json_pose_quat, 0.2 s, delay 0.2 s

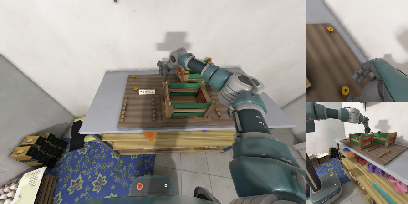R 743 -113 899, 0 0 -100, 92 40 0, 37, tips 15 21 124, 24 72 125, 7 73 125, -10 41 66, -22 39 60. Base. Camera 132 -28 1362, 63 0 -78, -2 -100 -2
{"arm": {"position": [0.743, -0.113, 0.899], "rotation": [0.002, -0.549, -0.836, 0.001], "gripper": 0.037, "thumb": [0.015, 0.021, 0.124], "index": [0.024, 0.072, 0.125], "middle": [0.007, 0.073, 0.125], "ring": [-0.010, 0.041, 0.066], "little": [-0.022, 0.039, 0.060]}, "base": [0.000, 0.000, 0.000]}

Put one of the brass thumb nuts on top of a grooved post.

{"arm": {"position": [0.752, -0.112, 0.858], "rotation": [0.001, -0.536, -0.844, 0.000], "thumb": [0.016, 0.021, 0.124], "ring": [-0.010, 0.040, 0.066]}}
